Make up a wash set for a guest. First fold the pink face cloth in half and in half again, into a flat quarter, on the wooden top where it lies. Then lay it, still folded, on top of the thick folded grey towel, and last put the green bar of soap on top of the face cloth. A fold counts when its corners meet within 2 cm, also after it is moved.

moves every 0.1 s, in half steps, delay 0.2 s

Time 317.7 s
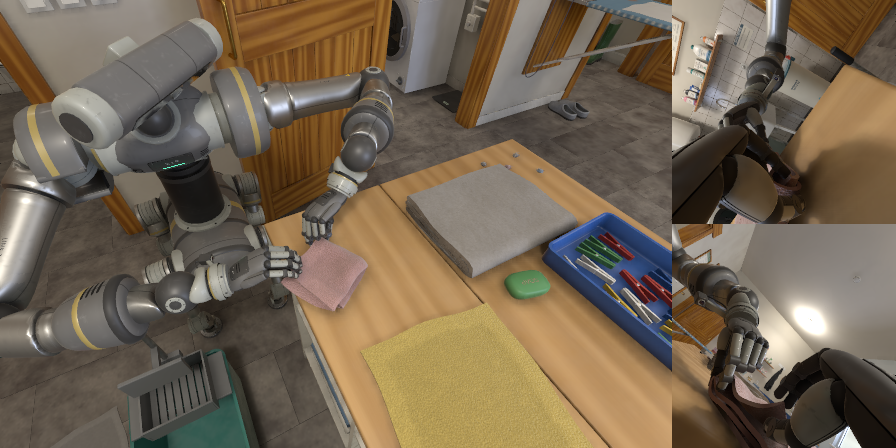C548 R479632335579556523554417516019t513524604i518558605m503555605r489554602l477556592e356632302 L491638355502592460581522554010t513477605i513445605m505464561r492466554l482467549e524603459

Rm500501500
Rt500498501m500499500r500500499l501500500
R500502500i500499500m499500500r500498500l500498500
R497504500t500504499i500498499m500499499r500496500l500495500
R496504499t500501500i500499500m500499500r500499500l500499500
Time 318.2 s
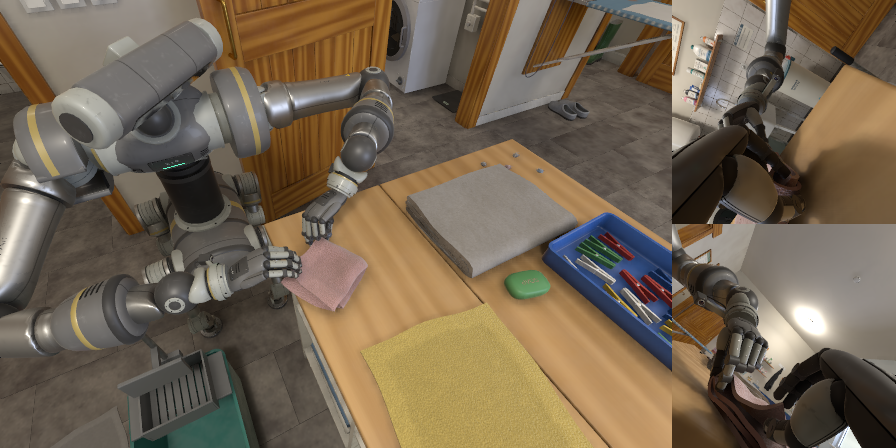C548 R479632335579556523554417516018t513524604i518556605m503554605r489554602l477556592e356632302 L491638355502592460581522554010t513477605i513445605m505464561r492466554l482467549e524603459

R496504499t500503500i500497500m500496500r500497500l500497500
R498504499t500503501r500497500l500497500
R498504499t500504500i500496500m500495500
R498504499t500503500i500496500
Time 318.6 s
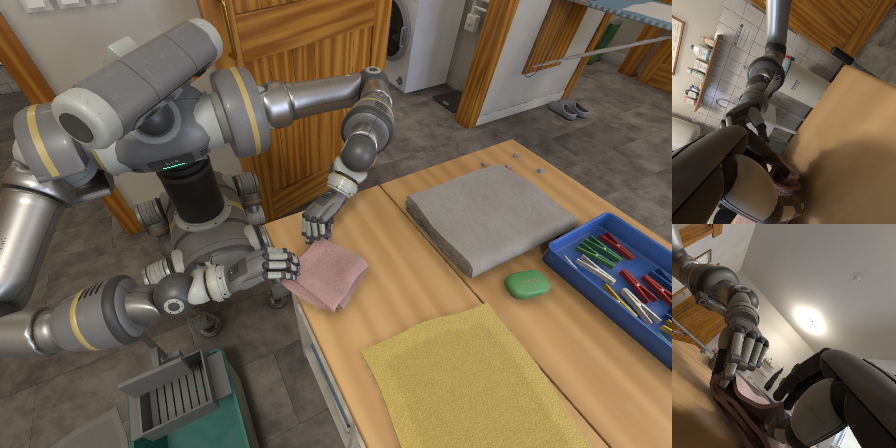C548 R478633335579556523554417516013t513527604i518553605m503552605r489551602l477552592e356632302 L491638355502592460581522554010t513477605i513445605m505464561r492466554l482467549e524603459

Rt500502499i500499500m501500500r500498500l500498500
Rt500507498i500498499m500499499r500497500l500497500
Rt501511497i500496499m500498499r500497500l500497500
Rt501511496i500495498m500497499
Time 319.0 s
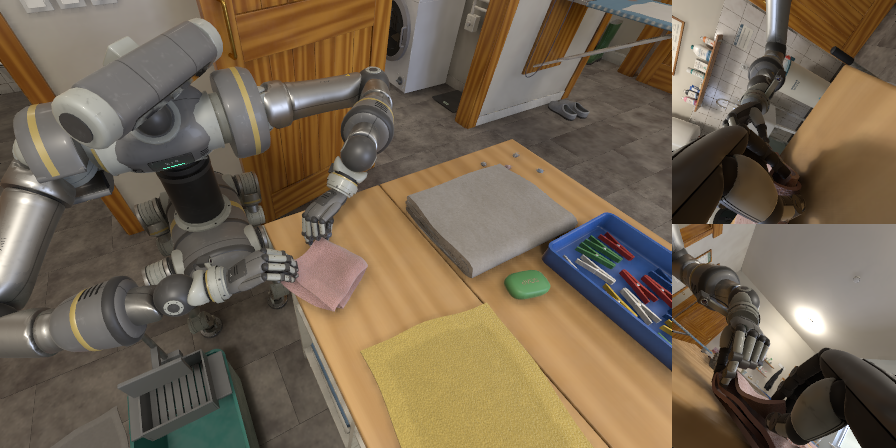C548 R478633335580556523554417516006t513530604i518550605m504549605r489548602l477549592e355632302 L491638355502592460581522554010t513477605i513445605m505464561r492466554l482467549e524603459

Rt501508497
Rt501508497r500499500
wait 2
R498500496
R497498495
R496498492
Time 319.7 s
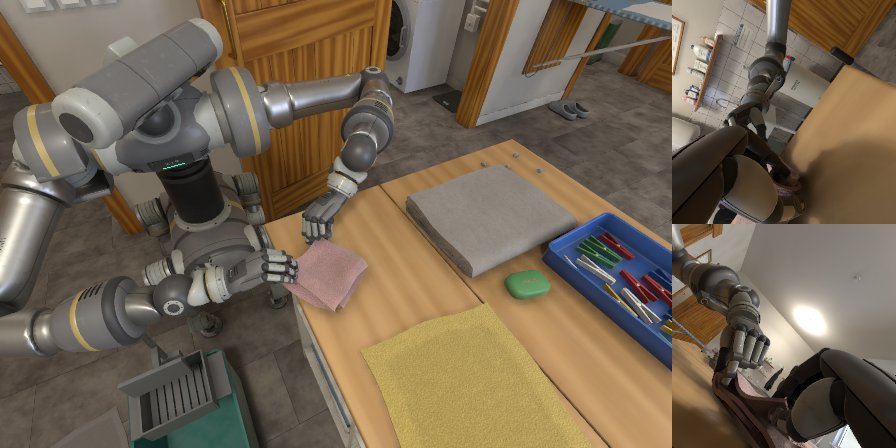C548 R478633335579556523554417516002t513534603i518549604m504549605r489545602l476547592e355631302 L491638355502592460581522554010t513477605i513445605m505464561r492466554l482467549e524603459

R498498493
R498498493501500498500
R497500495
R497500495i499496499
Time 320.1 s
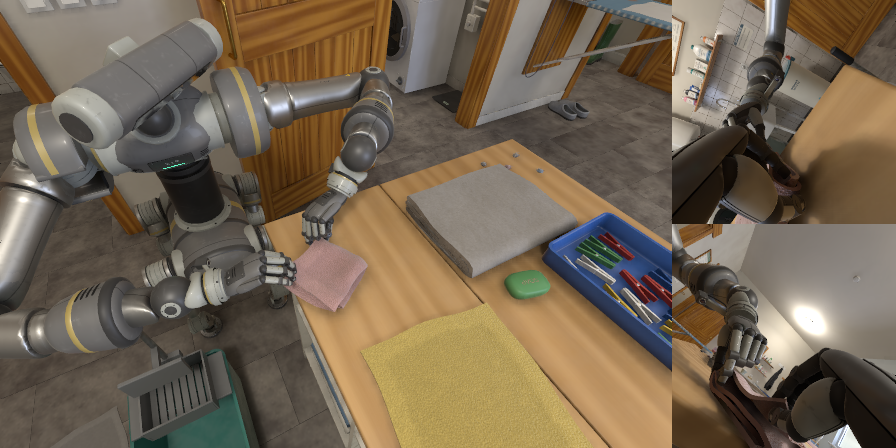C548 R477633333580556523554417516002t513534603i518549604m504549605r489545602l476547592e354629301 L491638355502592460581522554010t513477605i513445605m505464561r492466554l482467549e524603459

hold
hold
hold
L500496500
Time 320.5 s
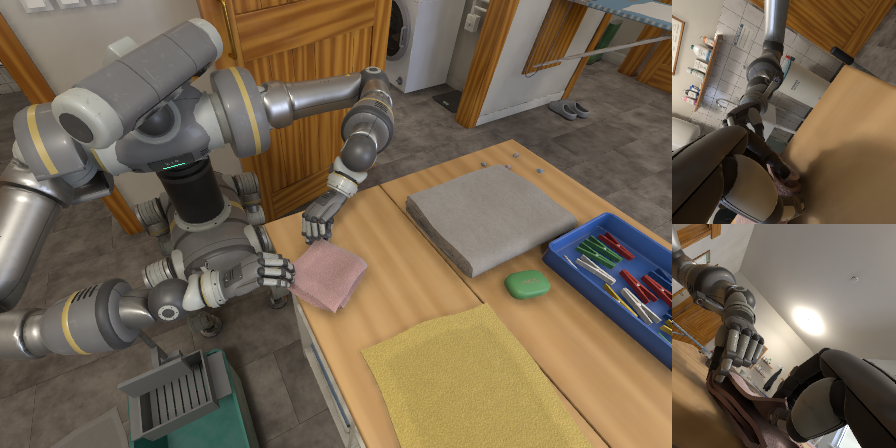C548 R477633332580555524553417515002t513534603i517549605m504549605r489545602l476547592e354629301 L491638355502592460581522554010t513477605i513445605m505464561r492466554l482467549e524603459

L502492501t500504500i500496501m500500501r500500501l500500501
L499490504t500507500i500492501
L498488506i500494500
L494486508
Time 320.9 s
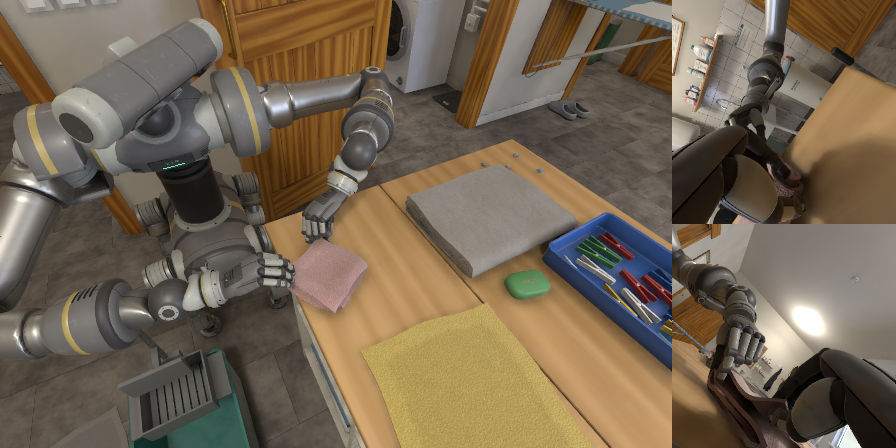C548 R477633332580555524553417515002t513534603i517549605m504549605r489545602l476547592e354629301 L491636355502592460581522554015t513480605i513441606m505464562r492466555l482467550e523603460

L491482508
L491472505
L494466501
L502470484507492498500
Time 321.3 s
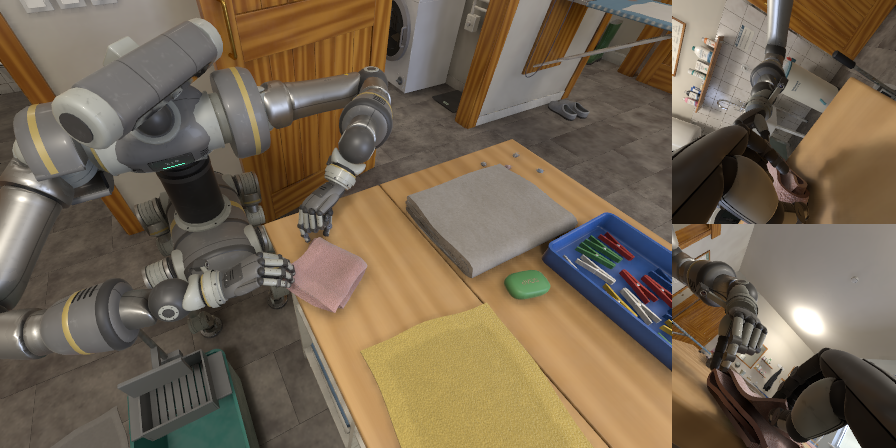C548 R477633332580555524553417515002t513534603i517549605m504549605r489545602l476547592e354629301 L489632357502591460581522554020t513483605i513438605m505464562r492466555l482467550e523603461

L507474465514484496500
L506486451518484496500
L502496446521486496500
L500506452521486496500
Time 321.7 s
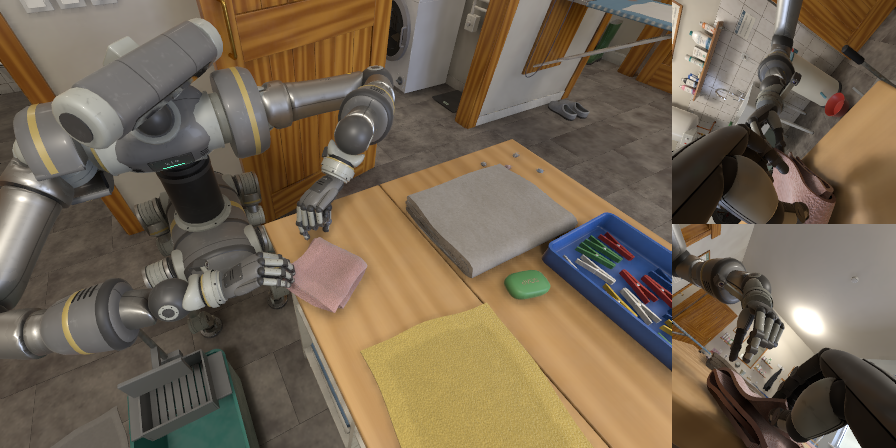C548 R477633332580555524553417515002t513534603i517549605m504549605r489545602l476547592e354629301 L490627351507595468577515562020t513483605i513438605m505464562r492466555l482467550e527598451

L498512463518488496500
L499510482
L499502494503498500500
hold
